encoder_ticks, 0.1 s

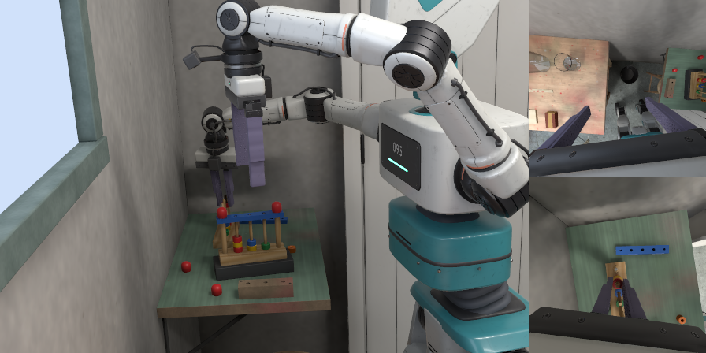R joints 100 74 -108 62 -93 87 -72, 418 -659 99, -9 -15 -99, -87 50 0, 22. L joints 144 13 -125 65 -36 99 -141, 473 121 415, 0 0 -100, 0 -100 0, 128. Torso joints 385. Base. Camera 674 1291 750, -18 -94 -28, -98 21 -6
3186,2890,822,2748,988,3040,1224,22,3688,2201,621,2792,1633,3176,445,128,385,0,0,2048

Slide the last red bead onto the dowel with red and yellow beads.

3152,2888,818,2746,998,3003,1228,0,3688,2201,621,2792,1633,3175,446,128,385,0,0,2048
